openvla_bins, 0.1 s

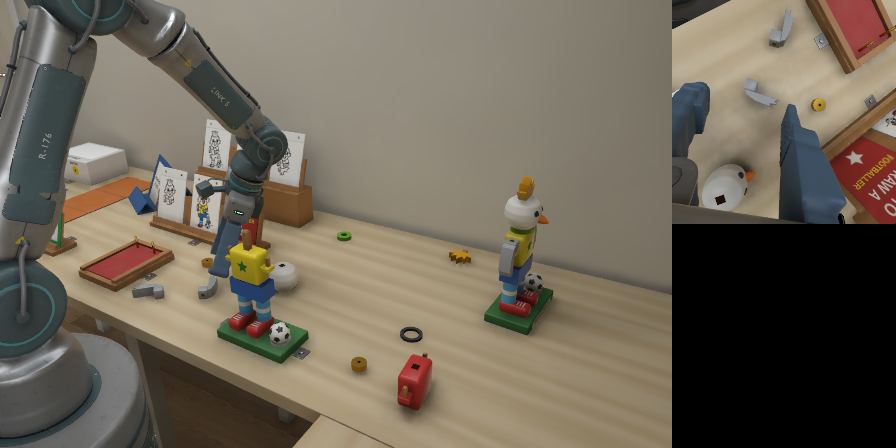R -231 54 1068, -39 83 40, -13 -48 87, 82. Camera 1329, -3 -90 -43

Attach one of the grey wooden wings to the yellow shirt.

128 129 128 128 128 128 230
